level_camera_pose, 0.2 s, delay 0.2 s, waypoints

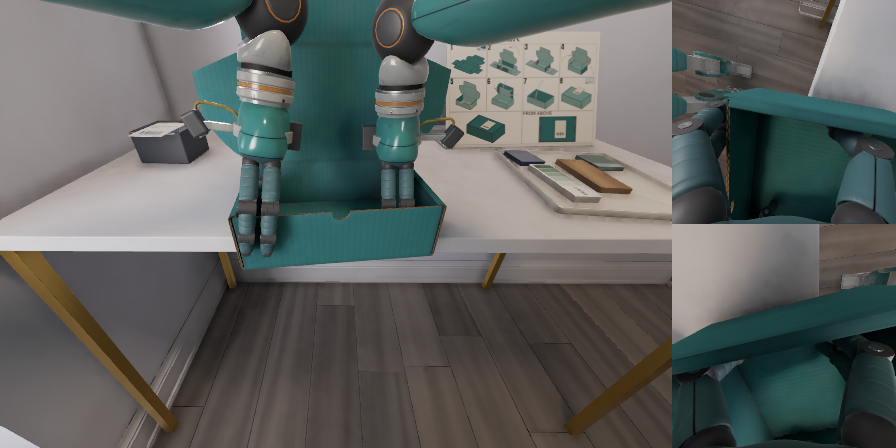R 88 221 360, 5 100 -2, -8 -1 -100, 70, tips 0 -44 145, 12 43 146, -12 43 147. L -102 198 293, -17 97 -16, -21 13 97, 87, tips 0 51 146, 12 -53 146, -12 -53 147. Base. Head 0 34. Camera 241, 0 56 83, 100 0 0
R522555340505600498492499400070t500500500i500500500m500500500 L474549323483597484479513597087t500500500i500500500m500500500 B500500500 E500500

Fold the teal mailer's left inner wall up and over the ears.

R524559339509600500493501400075i500501500m500509503 L474550324484598486483512598097t500510498
